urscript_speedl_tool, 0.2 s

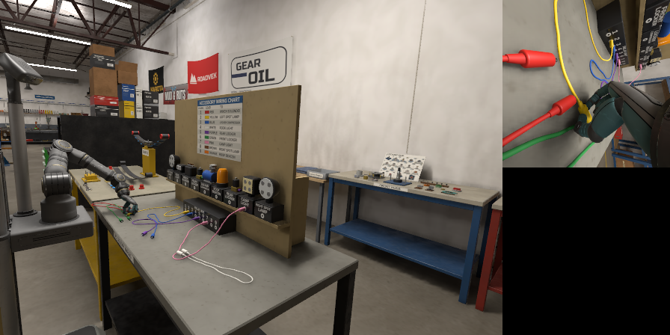R -652 501 1392, -7 92 -40, 98 0 -19, 3, tips 15 27 90, 15 49 92, 6 36 55. Base. Camera 1383, 1 15 99, 100 -4 0

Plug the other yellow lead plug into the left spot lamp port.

speedl(in_tool([-0.046, 0.001, -0.110, 0.00, 0.00, 0.00]), a=5)
rq_move(255)
set_thumb([-0.004, 0.011, -0.007])
set_index([-0.001, -0.002, -0.006])
set_middle([0.000, 0.000, -0.007])
set_base([0.000, 0.000, 0.00])
